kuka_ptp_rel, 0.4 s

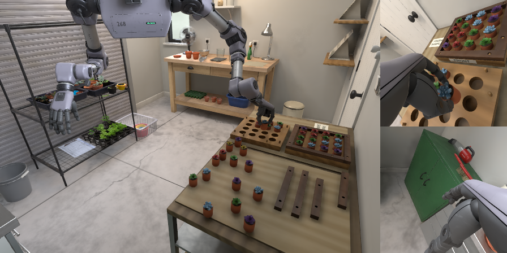R joints -41 9 139 2 -61 7, 259 -290 214, 0 0 -100, 100 0 0, 96, tips 15 -12 123, 26 105 124, 5 106 125, -16 106 122, -40 102 103. L joints -50 46 104 3 -74 135, 116 586 111, 0 0 -100, 27 -96 0, 16, tips 14 -25 124, 22 -68 125, 5 -45 63, -12 -43 56, -28 -40 51. Torso joints 789. Base. Camera 1100 166 622, -88 4 -46, 5 100 -2

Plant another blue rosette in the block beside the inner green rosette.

R: PTP_REL {A1 -0.06, A2 -0.04, A3 0.01, A4 -0.01, A5 0.03, A6 -0.03}
L: PTP_REL {A1 -4.89, A2 3.73, A3 -1.54, A4 1.17, A5 5.28, A6 4.08}
L: GRIP(1.2)
